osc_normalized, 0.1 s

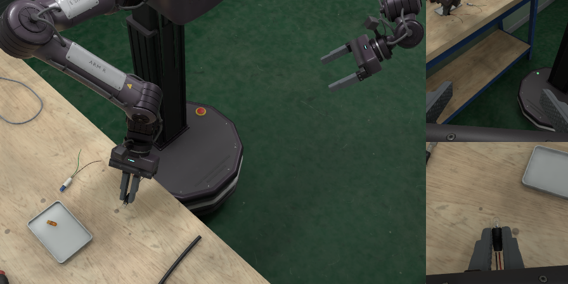R 334 -502 68, 25 -57 -79, -91 -42 1, 12. L 506 63 218, -51 -65 -56, -67 71 -20, 110. Camera 854 -784 1142, -37 42 -83, 72 69 3

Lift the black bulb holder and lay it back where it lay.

[-0.028, -0.063, -0.033, 0.007, -0.002, -0.091, 1.00, 0.000, 0.000, 0.000, 0.000, 0.000, 0.000, -1.00]
